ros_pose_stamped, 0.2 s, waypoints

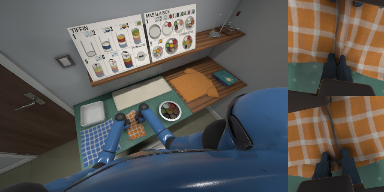R 426 -61 17, -3 24 -97, 99 15 1, 21. L 406 42 14, 2 -8 -100, -99 -15 0, 6. Base. Camera 98 -19 911, 54 -16 -83, -28 -96 0
right_pose: {position: {x: 0.4263, y: -0.0610, z: 0.0170}, orientation: {x: -0.647, y: -0.752, z: -0.084, w: 0.091}}
right_gripper: {position: 0.0215}
left_pose: {position: {x: 0.4061, y: 0.0423, z: 0.0144}, orientation: {x: 0.757, y: -0.652, z: 0.033, w: 0.025}}
left_gripper: {position: 0.0060}
base: {forward: 0.0000, left: 0.0000, turn_left: 0.000}

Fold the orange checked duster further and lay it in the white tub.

right_pose: {position: {x: 0.4248, y: -0.0633, z: 0.0137}, orientation: {x: -0.648, y: -0.752, z: -0.078, w: 0.093}}
right_gripper: {position: 0.0117}
left_pose: {position: {x: 0.4059, y: 0.0407, z: 0.0131}, orientation: {x: 0.757, y: -0.652, z: 0.032, w: 0.026}}
left_gripper: {position: 0.0010}
base: {forward: 0.0000, left: -0.0001, turn_left: 0.000}
